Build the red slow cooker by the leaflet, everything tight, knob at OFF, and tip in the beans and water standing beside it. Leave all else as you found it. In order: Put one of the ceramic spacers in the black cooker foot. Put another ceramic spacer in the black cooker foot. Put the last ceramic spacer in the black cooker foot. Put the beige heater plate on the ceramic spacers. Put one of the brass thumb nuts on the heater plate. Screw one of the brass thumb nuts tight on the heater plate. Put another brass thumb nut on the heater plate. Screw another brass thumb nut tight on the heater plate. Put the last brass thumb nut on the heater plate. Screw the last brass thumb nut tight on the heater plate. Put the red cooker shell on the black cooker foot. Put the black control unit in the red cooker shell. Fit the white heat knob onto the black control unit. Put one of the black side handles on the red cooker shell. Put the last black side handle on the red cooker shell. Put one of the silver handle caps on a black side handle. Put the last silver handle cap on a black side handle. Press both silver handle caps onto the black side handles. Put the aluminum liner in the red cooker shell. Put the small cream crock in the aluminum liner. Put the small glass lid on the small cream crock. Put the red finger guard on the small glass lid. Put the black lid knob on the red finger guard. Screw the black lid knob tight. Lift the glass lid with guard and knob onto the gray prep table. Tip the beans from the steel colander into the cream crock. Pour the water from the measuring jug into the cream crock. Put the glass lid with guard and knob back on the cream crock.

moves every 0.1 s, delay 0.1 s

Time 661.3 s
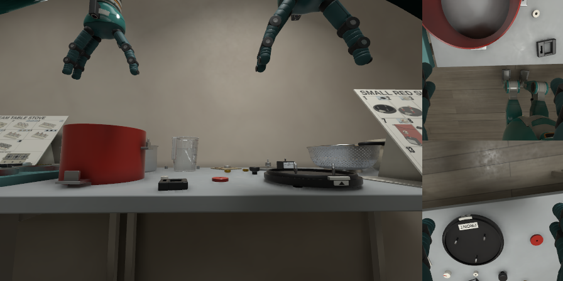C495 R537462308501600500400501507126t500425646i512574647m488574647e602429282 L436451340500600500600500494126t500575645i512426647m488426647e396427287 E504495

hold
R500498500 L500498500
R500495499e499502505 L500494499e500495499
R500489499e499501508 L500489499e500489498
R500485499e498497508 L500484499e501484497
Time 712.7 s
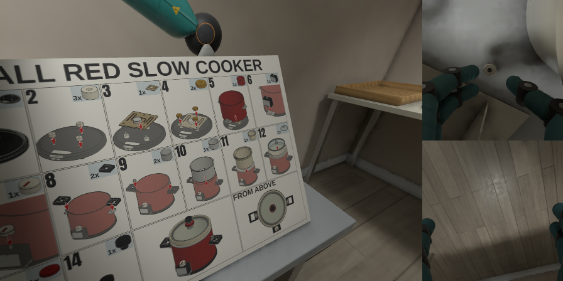C529 R622493240500600500484500599126t500425646i512574647m488574647e613442165 L493553342498600497564504577030t500524646i512477647m488477646e434453327 E536529

L500515498
L500519498
L501519499
L500518499e506508501
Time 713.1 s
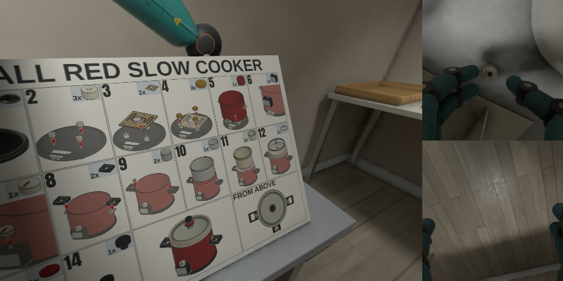C529 R622493240500600500484500599126t500425646i512574647m488574647e613442165 L493558342498600497564504577030t500524646i512477647m488477646e436456327 E536529

L500515500e505505501
L500510500
L500506500
Lt500501500
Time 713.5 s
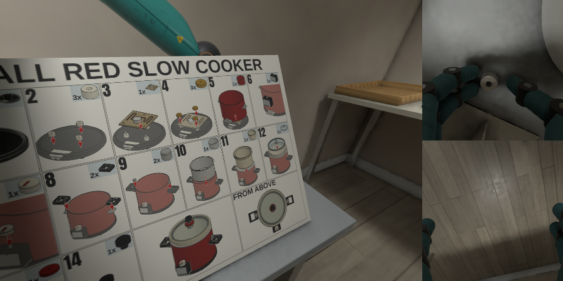C529 R622493240500600500484500599126t500425646i512574647m488574647e613442166 L493564342498600497564504577029t500523645i512477647m488477646e438459328 E536529

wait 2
L499501499t500502501
L498499499t500498501i500505500m500504500
Lt500496501m500510500
Lt500495500i500505500m500504500
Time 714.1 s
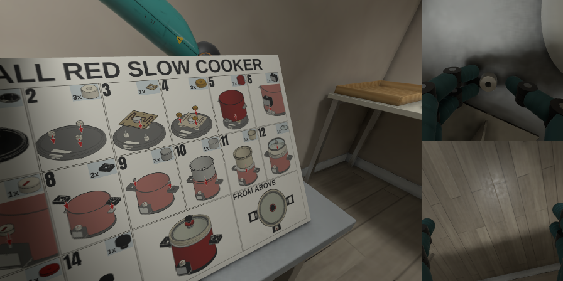C529 R622493240500600500484500599126t500425646i512574647m488574647e613442166 L493564341498600498564503577026t500523646i512479647m488479646e438459328 E536529

L500500500t500494500i500505500m500505500
Lt500499500i500501500m500501500
Lt500493497i500505498m500506498
Lt500484493i500512495m500513495
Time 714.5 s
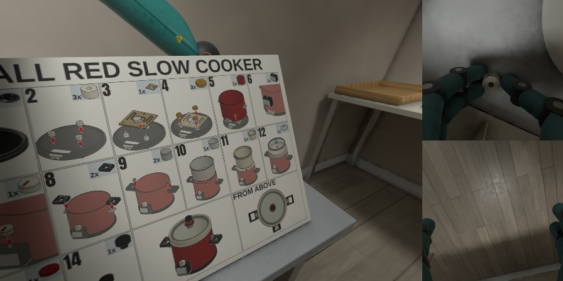C529 R622493240500600500484500599126t500425646i512574647m488574647e613442166 L493564341498600497564504577016t500517646i512484647m488484647e438459328 E536529

Lt500476488i500518492m500519492
Li500516493m500520491
Li500512495m500521491
Lt500486494i500505499m500518493
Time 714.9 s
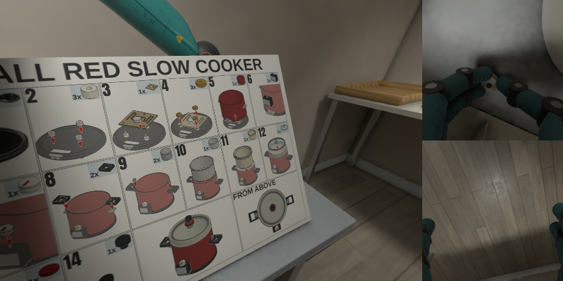C529 R622493240500600500484500599126t500425646i512574647m488574647e613442165 L493564341498600497564504577006t500512643i512493643m488485646e438459328 E536529

Lt500488495i500500501m500517494
Lt500489495i500498501
Lt500492496m500513495
Lt500497499i500501500m500504499
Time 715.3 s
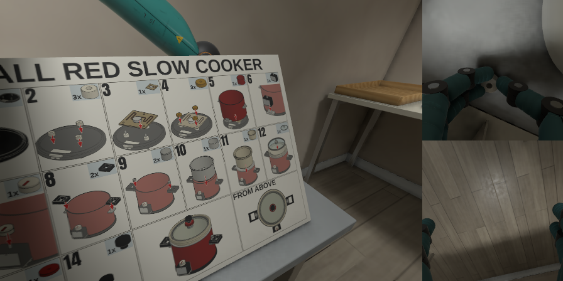C529 R622493240500600500484500599126t500425646i512574647m488574647e613442165 L493564341498600497564504577007t500512644i512493644m488485647e438459328 E536529

Lt500501500i500501499m500499500
Lt500502500i500499500m500498500
Lt500503500i500497500m500497500
Lt500504500i500496500m500496499
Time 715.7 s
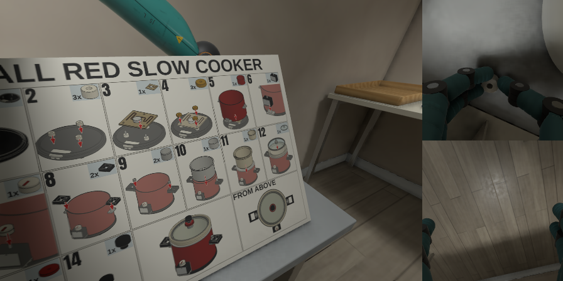C529 R622493240500600500484500599126t500425646i512574647m488574647e613442165 L493564341498600497564504577009t500514644i512493643m488483647e438459328 E536529

Lt500507501i500489502m500494500
Lt500507501i500489502m500496500
Li500490502
hold
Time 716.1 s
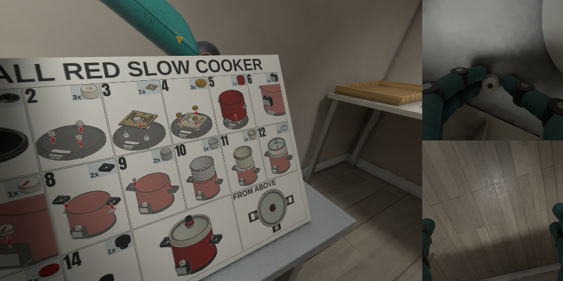C529 R622493240500600500484500599126t500425646i512574647m488574647e613442166 L493564341498600497564504577023t500521645i512484645m488478647e438459328 E536529

Li500496501
Lt500501501
hold
Lt500501500
hold
L500499500
L500493500
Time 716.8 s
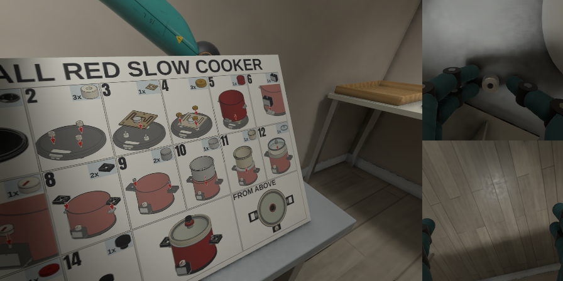C529 R622493240500600500484500599126t500425646i512574647m488574647e613442166 L493564341498600497564504577030t500524645i512477646m488477647e438459328 E536529

L500487500
L500481500
L500478500
L500480500
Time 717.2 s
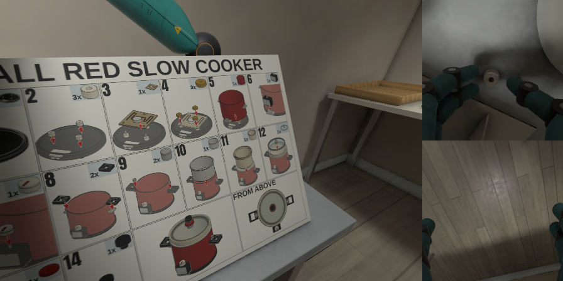C529 R622493240500600500484500599126t500425646i512574647m488574647e613442166 L493559341498600497564504577030t500524645i512477646m488477647e436456327 E536529

L500486500
L500493500
hold
hold
